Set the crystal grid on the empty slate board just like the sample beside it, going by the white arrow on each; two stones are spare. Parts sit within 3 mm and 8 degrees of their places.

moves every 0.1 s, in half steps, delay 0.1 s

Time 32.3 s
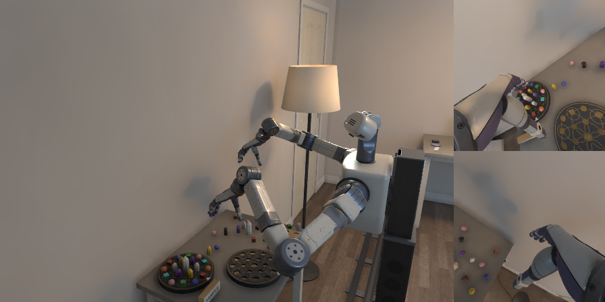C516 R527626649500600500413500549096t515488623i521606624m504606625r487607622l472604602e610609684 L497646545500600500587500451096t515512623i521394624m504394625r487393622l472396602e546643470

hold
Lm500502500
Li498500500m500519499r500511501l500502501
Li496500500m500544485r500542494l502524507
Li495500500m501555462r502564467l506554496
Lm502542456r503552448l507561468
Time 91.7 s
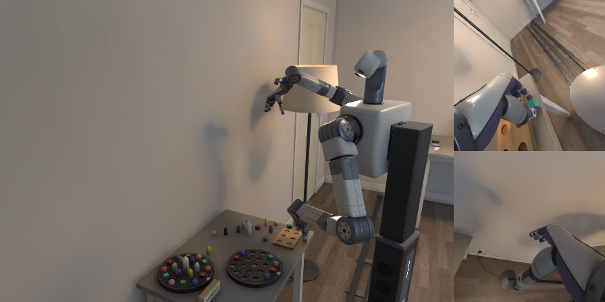C516 R563566686500600500435500576096t515488623i521606624m504606625r487607622l472604602e653550691 L589702590500600500453500412006t515469624i515439625m507456568r490460560l479461555e607637498

L468442477498486499500t501488496i502512496m500500497r500499497l500499498
L445448461498478499500
L423462447500472500500t501487496m500500497l500499498
L408480436500468500500e495474461
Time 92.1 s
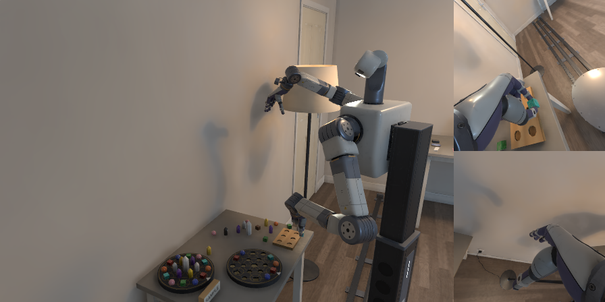C516 R564566686500600500435500576096t515488623i521606624m504606625r487607622l472604602e653550691 L582691585500600500462500407006t515469624i515439625m507456565r490459557l479460553e607634494

L401494431500466500500i502513496m500499498r499499499l500499499e495474465
L400500430500466500500e495478472
L398500429500468500500e489480476
L398500429500468500500r500498499e487486479
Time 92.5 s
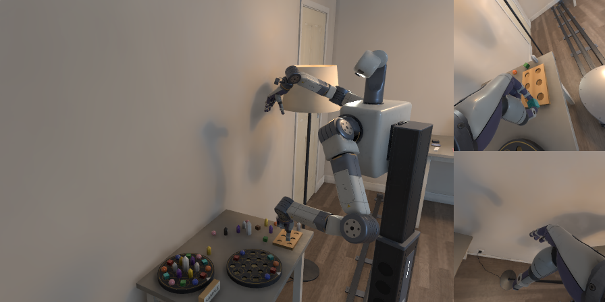C516 R563566686500600500435500576096t515488623i521606624m504606625r487607622l472604602e653550691 L563690572501600500484500401007t515469624i515439625m507455563r490458556l478459551e606629487

L398500429499466502500e486488483
L400500430499466502500e485492489
L400500430500468500500e482494492
L398502429500468500500e477498497
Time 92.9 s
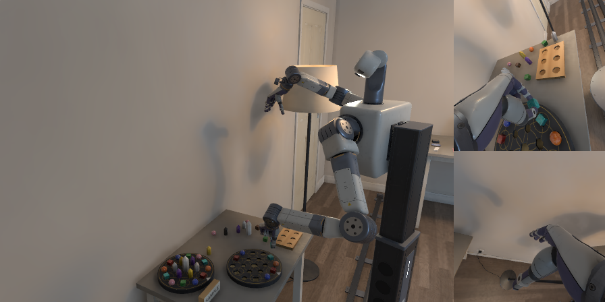C516 R563566686500600500435500576096t515488623i521606624m504606625r487607622l472604602e653550691 L543690558500600500506500400007t515469624i515439625m507455563r490457556l478458551e603627483

L398502429500468500500e474500500
L400500430497466501500
L400506430497466501500
L401516431499466502500
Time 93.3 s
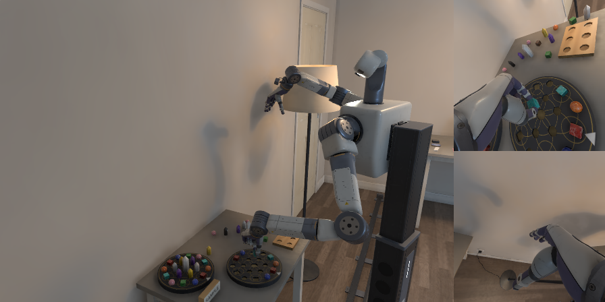C516 R563566686500600500435500576096t515488623i521606624m504606625r487607622l472604602e653549691 L524690545501600500527500404007t515469624i515439625m507455563r490457556l478458551e598626483

L410524437500470500500
L430530450500472500500
L452526466499480502500
L477518483499488502500
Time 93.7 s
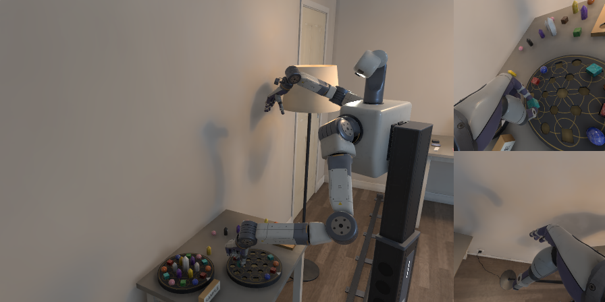C516 R563566686500600500435500576096t515488623i521606624m504606625r487607622l472604602e653550691 L507695534501600501546500411007t515469624i515439625m507455563r490457556l478458551e591628485

L492508494
hold
hold
hold
L500508500499498502500
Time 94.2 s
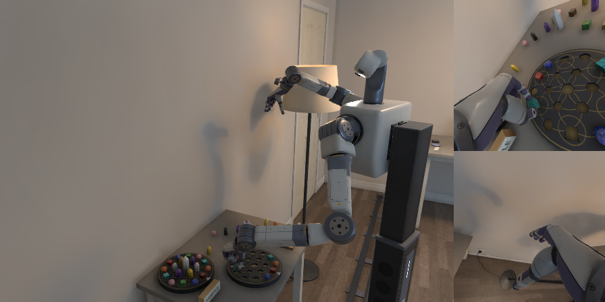C516 R563566686500600500435500576096t515488623i521606624m504606625r487607622l472604602e653549691 L505696532500600501549500413007t515469624i515439625m507455563r490457556l478458551e590629486

L500514500499496502500
L500520500499496502500
L500520500
L501518498
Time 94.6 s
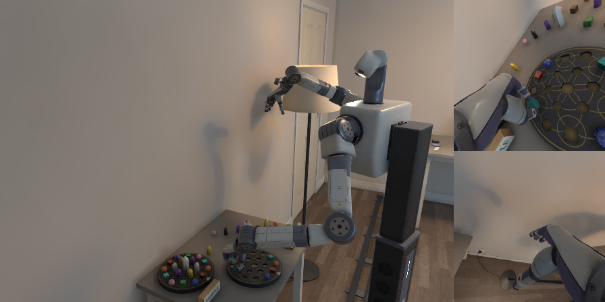C516 R563566686500600500435500576096t515488623i521606624m504606625r487607622l472604602e653549691 L505698532499600500551501414007t515469624i515439625m507455563r490457556l478458551e590629487

L500512500
hold
hold
hold
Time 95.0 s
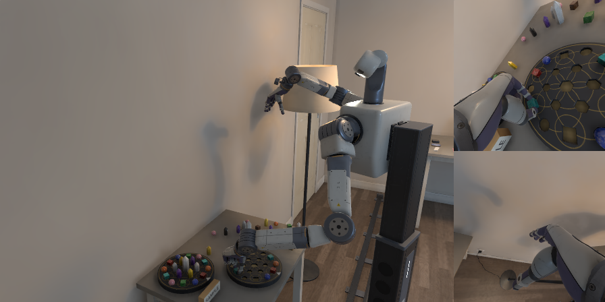C516 R563566686500600500435500576096t515488623i521606624m504606625r487607622l472604602e653549691 L505701532499600500551500414007t515469624i515439625m507455563r490457556l478458551e590630488

Lt501493498i501506498
Lt500501500i500501500
Lt500502500i500498500
Lt500504500i500496500
Lt500510500i500488500m500500502r500501502l500501502
Lt500515500i500484500m500503504r500504503l500501504
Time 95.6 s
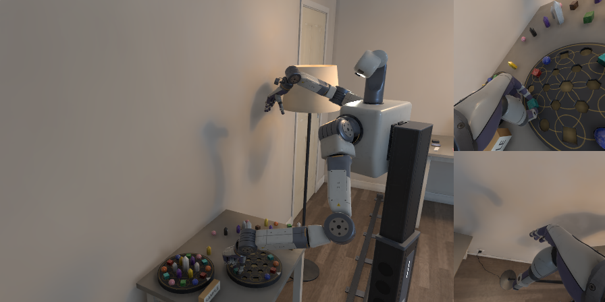C516 R563566686500600500435500576096t515488623i521606624m504606625r487607622l472604602e653549691 L505701532499600500551500414010t515471624i515437625m507455563r490457556l478458551e590630488

Lt500512500m500501509r500501505l500501503
Li500494500m500501507r500501503l501501505
Lm499499506r500499505
Lm499499503l501501504
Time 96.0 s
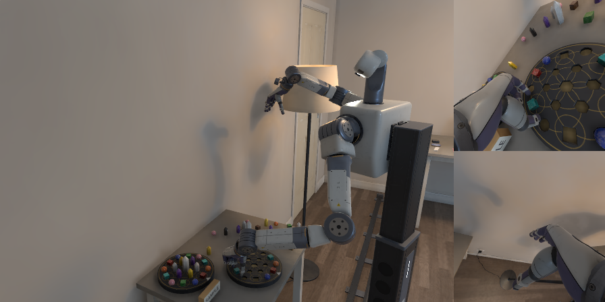C516 R563566686500600500435500576096t515488623i521606624m504606625r487607622l472604602e653549691 L505701532499600500551500414031t515485624i515421625m507457570r490459560l478460555e590630488

L500498500r500499503
Lm500500501r500500502
L500492500m500500501
L500482500
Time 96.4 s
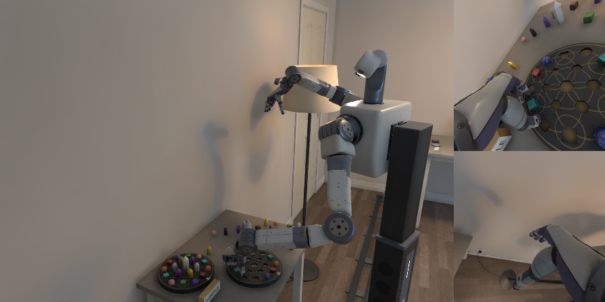C516 R563566686500600500435500576096t515488623i521606624m504606625r487607622l472604602e653549691 L505701532499600500551500414032t515486624i515421625m506456573r490459564l479461559e590630488

L498472510500496500500r500501501
L491464526500492500500
L482468551498484499500e493516521
L472478579498480499500e483532545
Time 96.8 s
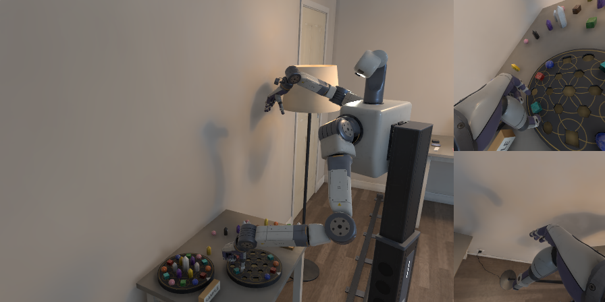C516 R563566686500600500435500576096t515488623i521606624m504606625r487607622l472604602e653549691 L505696534499600500553501415032t515486624i515421625m506456574r490460566l479461559e590630487

L465492605500476500500e477544568
L459498613500476500500e470544583
L458500617500474500500e467544595
L460498618500474500500e468540604
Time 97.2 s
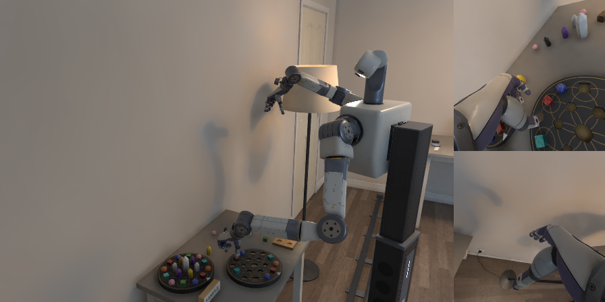C516 R563566686500600500435500576096t515488623i521606624m504606625r487607622l472604602e653550691 L499693552499600499565500424032t515486624i515421625m506456574r490460566l479461559e586637499

L461498618500474500500e470536609
L460498618500476500500e469528615
L459500619500476500500
L459500619500476500500
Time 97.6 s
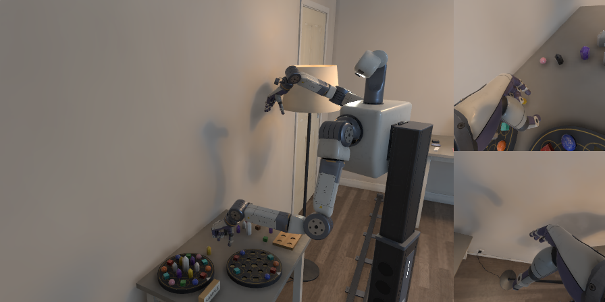C516 R563566686500600500435500576096t515488623i521606624m504606625r487607622l472604602e653550691 L491693574500600500577500436032t515486624i515421625m506456574r490460566l479461559e580643519

L460504616500474500500e458498597
L460510616500474500500e448488584
L464516602499476502500e449482572
L470520583501478503500e457482558
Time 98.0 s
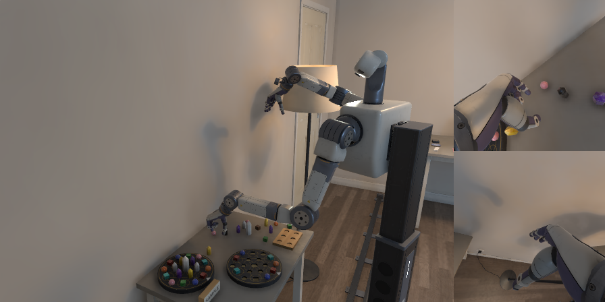C516 R563566686500600500435500576096t515488623i521606624m504606625r487607622l472604602e653550691 L483694597501600500586499450032t515486624i515421625m506456574r490460566l479461559e572644539

L480520555502484501500e469484537
L490514528500490500500e481490518
L496506509e492496508
hold
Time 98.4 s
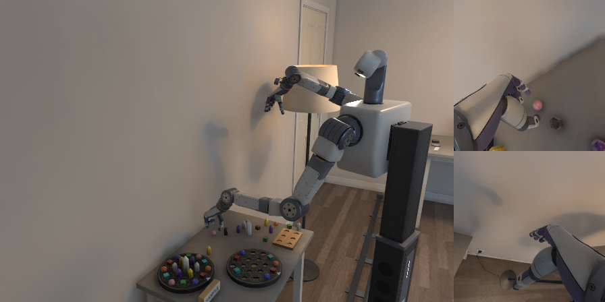C516 R563566686500600500435500576096t515488623i521606624m504606625r487607622l472604602e653550691 L479698609501600500592499460032t515486624i515421625m506456574r490460566l479461559e565641548

hold
hold
hold
L501514498t500488501i500512500
L501526498
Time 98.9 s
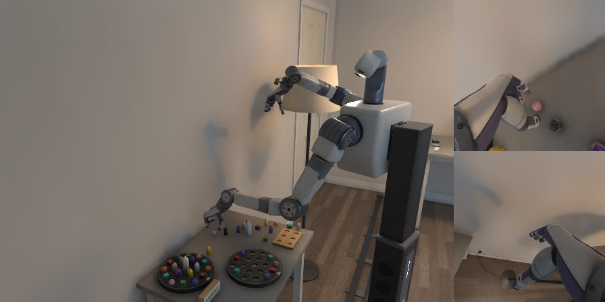C516 R563566686500600500435500576096t515488623i521606624m504606625r487607622l472604602e653550691 L479698610500600500592500460032t515486624i515421625m506456574r490460566l479461559e565641548

L501530498t500489500i500512500
L498524499
L499516497t500496500i500504500
L500510500t500497500
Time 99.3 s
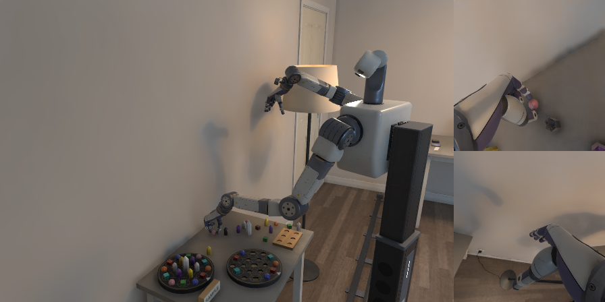C516 R563566686500600500435500576096t515488623i521606624m504606625r487607622l472604602e653550691 L479703609501600500592499460013t515473624i515435626m506456574r490460566l479461559e565640549

Lt500500499i500502500
Lt500496498i500507498m500500499r500500499
Lt500491498i501511497m500500497r500500497l500500497
Lt501488497i502513496l501500497
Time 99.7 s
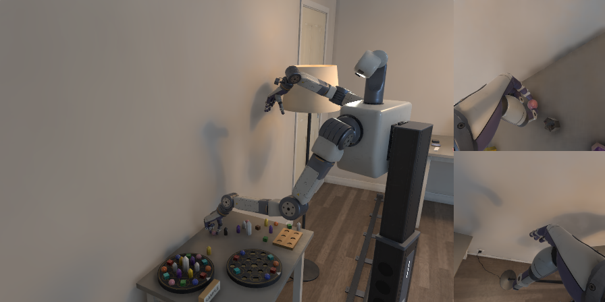C516 R563566686500600500435500576096t515488623i521606624m504606625r487607622l472604602e653550691 L479704609500600500592500460010t515472624i515437625m506456574r490460565l479461559e565640549

Lt501486497i502513496m500500497r500500497
L500492500m500500497r500500497l501499498
L500480500t501488497i501511497m500500497l501500498
L501464494t501490497i501510497m500500497r500500497l500500498
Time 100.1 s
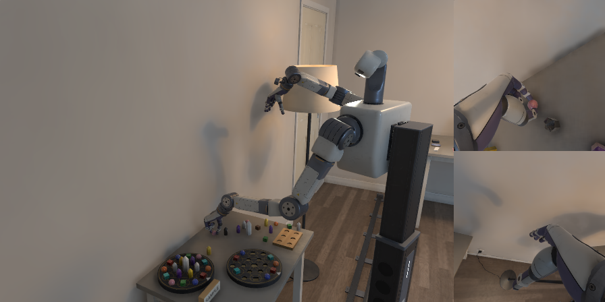C516 R563566686500600500435500576096t515488623i521606624m504606625r487607622l472604602e653550691 L479703609500600500592500460009t515471624i515438625m506456570r490460561l479460556e565640549

L505448483t501491498i501509498m500500497r500500497l500500498
L515442461500498500500t501493498i501507498m500500497l500500498
L526446435500494500500t501495499i501505499m500500497r500499498l500499498
L537464409500492500500t501496499i501504499l500499499
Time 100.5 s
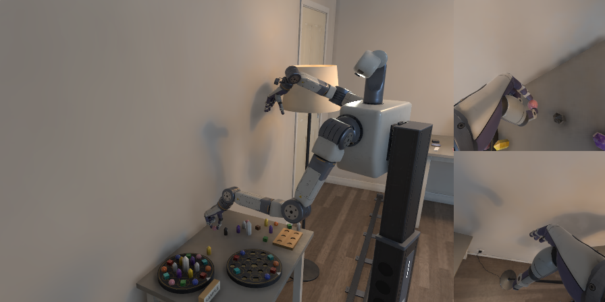C516 R563566686500600500435500576096t515488623i521606624m504606625r487607622l472604602e653550691 L481694605500600500592500461009t515471624i515438626m506456566r490460558l479460553e567642545

L543480392500492500500t500497499i500503499m500500501r499498501l500499501
L547494383500492500500t500498500i500502499m500500503r499499502l500500502
L546500380500492500500m500500504r500500503l500500503
L548502381500492500500t500495499i501505499
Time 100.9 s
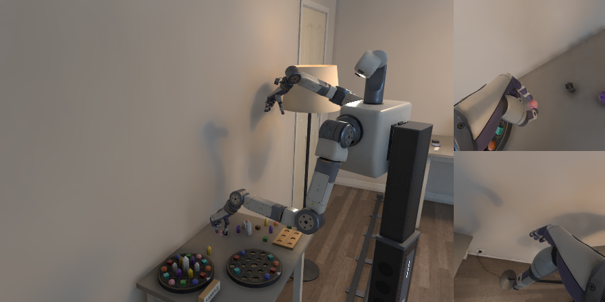C516 R563566686500600500435500576096t515488623i521606624m504606625r487607622l472604602e653550691 L489690584500600500594500466011t515472624i515437625m506456567r490458559l478459554e577644529

L545502382500492500500t500492498i501507498m501500500r501500500l501500500
L547502383501492498500m500500498r500499498l501500498
L547500383501492498500m500500497
L546500385498494499500r499499498
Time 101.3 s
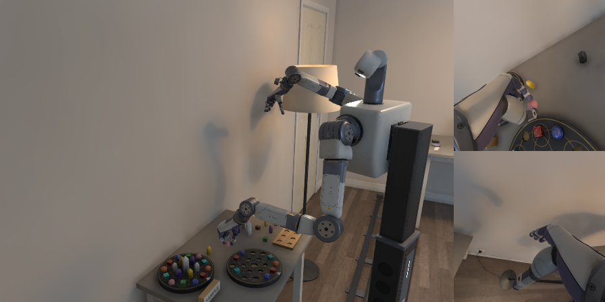C516 R563566686500600500435500576096t515488623i521606624m504606625r487607622l472604602e653550691 L498690561500600501596500471009t515471624i515438625m507456567r491458559l479460554e589643512

L546500385498494499500i501507498l500499499
L546506385500492500500m500499499
L546516385500492500500
L541526396500492500500
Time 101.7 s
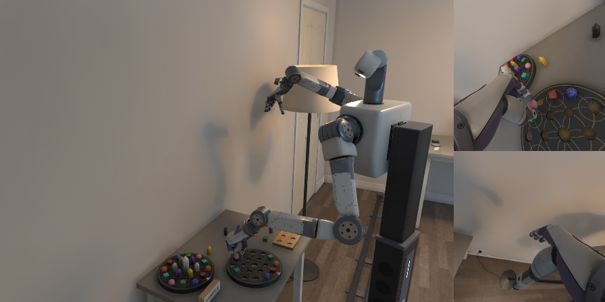C516 R563566686500600500435500576096t515488623i521606624m504606625r487607622l472604602e653550691 L506690539500600500597500476010t515471624i515438625m507455565r490458558l478459553e602637497

L536532413500494500500
L523528442500494500500
L514520469
L503510488
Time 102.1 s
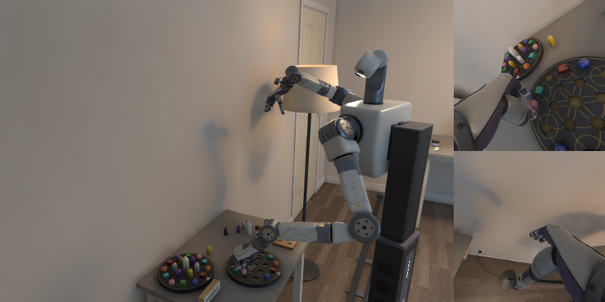C516 R563566686500600500435500576096t515488623i521606624m504606625r487607622l472604602e653550691 L512696524500600501598501480010t515471624i515438625m507455565r490458558l478459553e611630489

hold
hold
hold
L499506502
L497512503
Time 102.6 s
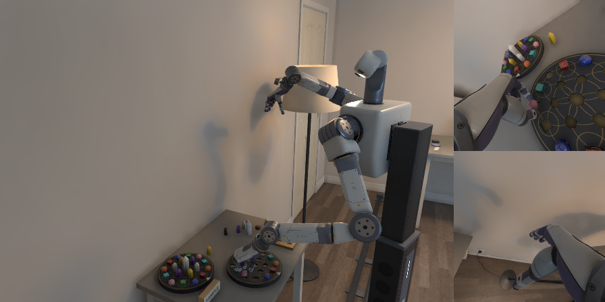C516 R563566686500600500435500576096t515488623i521606624m504606625r487607622l472604602e653550691 L513696523500600500598500480010t515471624i515438625m507455565r490458558l478459553e611630489

L497518503
L497518501
L500514500
L502510501
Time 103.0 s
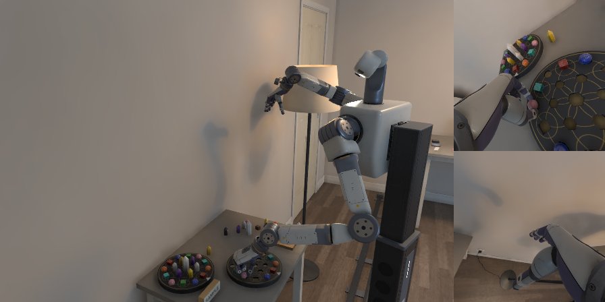C516 R563566686500600500435500576096t515488623i521606624m504606625r487607622l472604602e653550691 L512699523500600500598500480010t515471624i515438625m507455565r490458558l478459553e611631490

Lt501492498m500500499r500500499l500500499
hold
hold
Lt501494499i501505499
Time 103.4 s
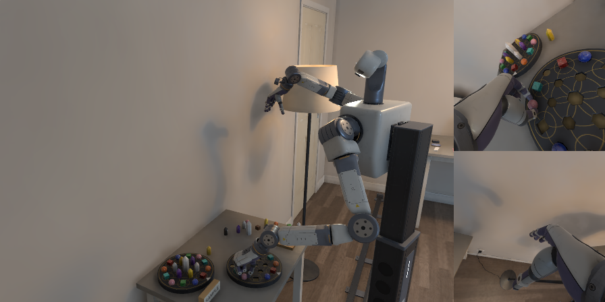C516 R563566686500600500435500576096t515488623i521606624m504606625r487607622l472604602e653550691 L512701523500600500598500480010t515471624i515438625m507455564r490458557l478459552e611631490

Lt500498500i500502500
Lt500501500i500499500
Lt500503500i500497500
Lt500505500i500495500
Lt500514500i500485500m500502503r500502503l500501501
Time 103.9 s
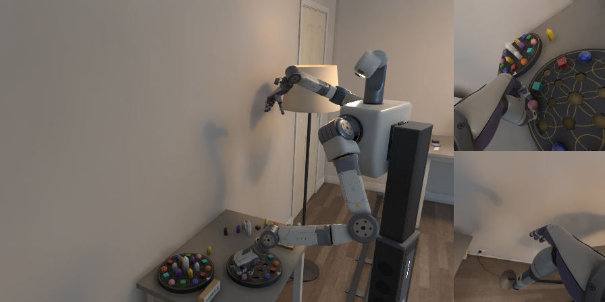C516 R563566686500600500435500576096t515488623i521606624m504606625r487607622l472604602e653550691 L512701523500600500598500480012t515473624i515436626m507455564r490458557l478459552e611631490

Lt500511500m500500506r500503504l501502505
Lm500500506r500501506
Lm500500506
Lm500501505r500499503l500500502
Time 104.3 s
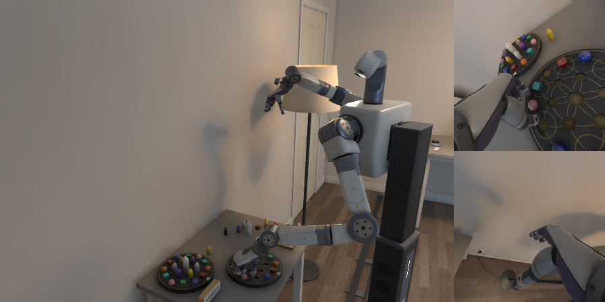C516 R563566686500600500435500576096t515488623i521606624m504606625r487607622l472604602e653550691 L512701523500600500598500480031t515484624i515422626m507456569r490460561l479461556e611631490

Lr500500502l500500502
Lr500500502
L500496500r500500502l500500502
L500486500
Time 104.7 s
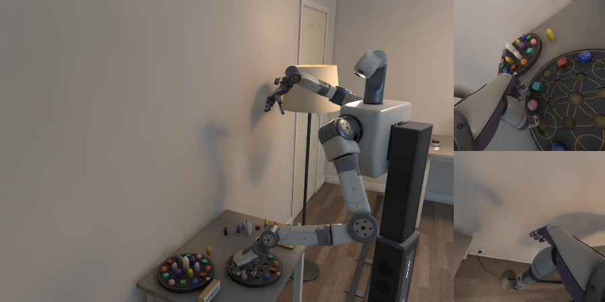C516 R563566686500600500435500576096t515488623i521606624m504606625r487607622l472604602e653550691 L512701523500600500598500480031t515485624i515421626m507457574r490460565l478461558e611631490

L499472502
L499454508
L501438518
L504434545500504500500
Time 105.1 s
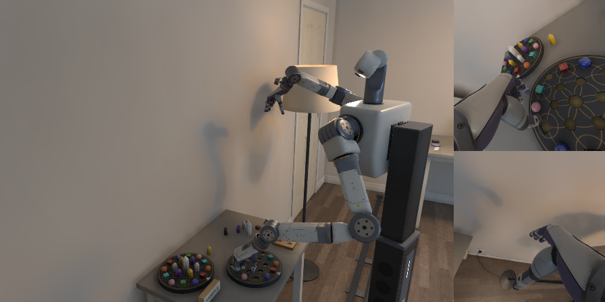C516 R563566686500600500435500576096t515488623i521606624m504606625r487607622l472604602e653550691 L512694524500600500598500480031t515485624i515421626m507457574r490459566l478461560e611630489

L507438573501506498500
L508458602501506498500
L509476615500506500500e475532543
L511492625500506500500e466530542
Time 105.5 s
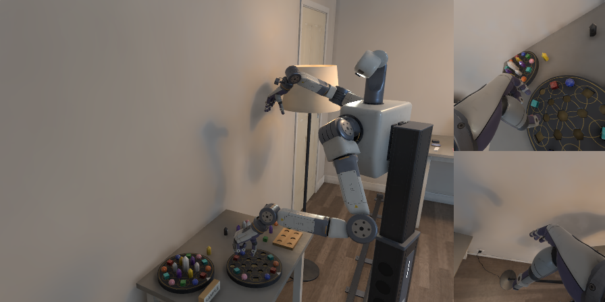C516 R563566686500600500435500576096t515488623i521606624m504606625r487607622l472604602e653550691 L514684539500600500597500477031t515485624i515421626m507457574r490459566l478461560e610633492

L511496625500508500500e462530547
L509498624500506500500e454528545
L510500622500506500500e455528553
L512500623500506500500e458528562
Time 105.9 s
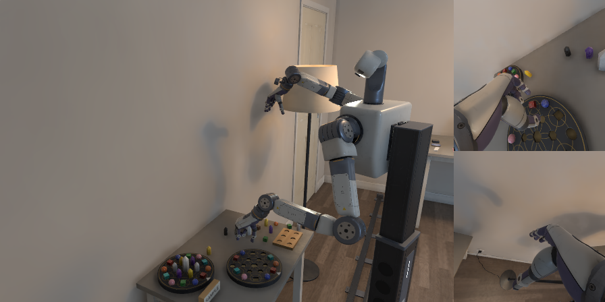C516 R563566686500600500435500576096t515488623i521606624m504606625r487607622l472604602e653550691 L516683563500600500596500473031t515485624i515421626m507457574r490459566l478461560e604639501

L511500625500508500500e451524562
L511500625500508500500e452522566
L510500622500506500500e445518566
L511500625501506498500e446516573
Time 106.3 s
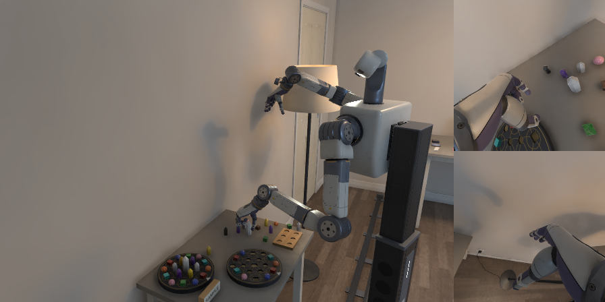C516 R563566686500600500435500576096t515488623i521606624m504606625r487607622l472604602e653549691 L518683587500600500595500468031t515485624i515421626m507457574r490459566l478461560e595643513

L510500622500506500500e451510577
L511500625500508500500e447504577
L512504623e439498574
L510518622500506500500e441496575
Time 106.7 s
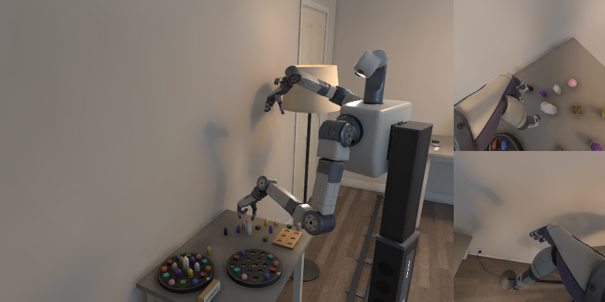C516 R563566686500600500435500576096t515488623i521606624m504606625r487607622l472604602e653549691 L520683611500600500593500464031t515485624i515421626m507457574r490459566l478461560e585646528

L510536613500506500500e450492574
L509550595503506499500e459490563
L506554570502506501500e463488545
L503550538e469490521
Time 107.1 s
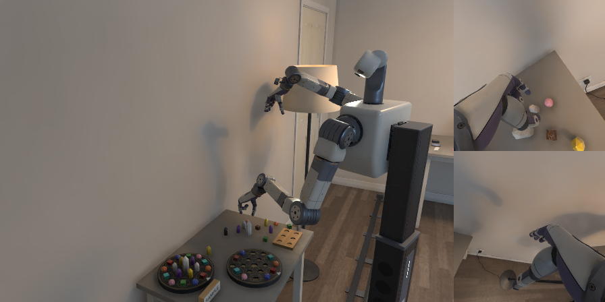C516 R563566686500600500435500576096t515488623i521606624m504606625r487607622l472604602e653550691 L522691631500600500592500461031t515485624i515421626m507457574r490459566l478461560e574644542

L502538516e481492509
L499524502
L500514500
hold
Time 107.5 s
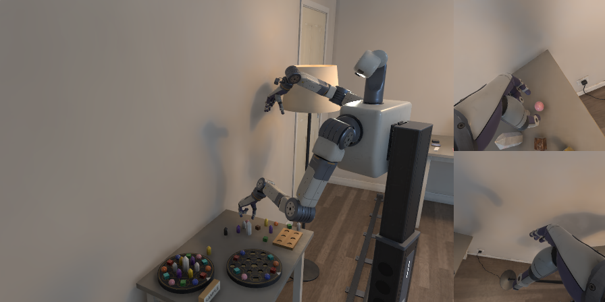C516 R563566686500600500435500576096t515488623i521606624m504606625r487607622l472604602e653549691 L522697635500600500591500460031t515485624i515421626m507457574r490459566l478461560e570643545

hold
hold
hold
L504512500t500494500i499506500
L505526502t500488500i499512500
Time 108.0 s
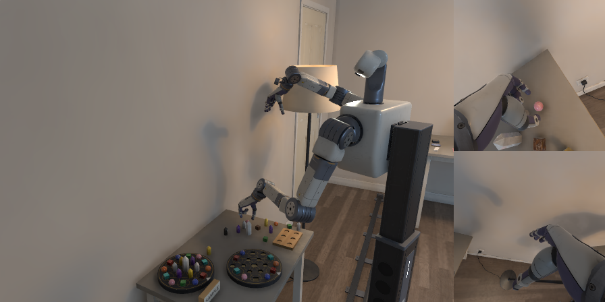C516 R563566686500600500435500576096t515488623i521606624m504606625r487607622l472604602e653549691 L522698635500600500592500460031t515485624i515421626m507457574r490459566l478461560e571643545

L505532502t500488500i500512500
L501524503t500490500i500506500
L500514500t500497500i500506500
L500508500t500497500i500504500
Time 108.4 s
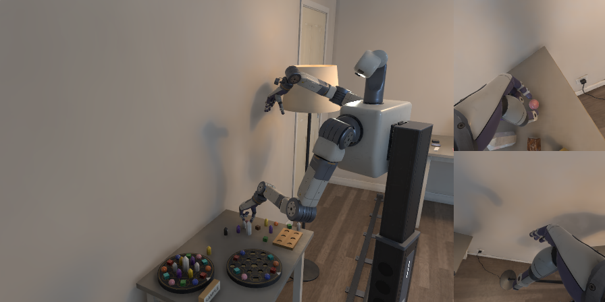C516 R563566686500600500435500576096t515488623i521606624m504606625r487607622l472604602e653549691 L523703635500600500592500460013t515473624i515432626m507457574r490459566l478461560e572643546

Li501505499
Lt501492498i502509497m500500498r500500498l501500498
Lt501487496i502513496m500500497r500500497
Lt501488497i501510497m500500497l501500497
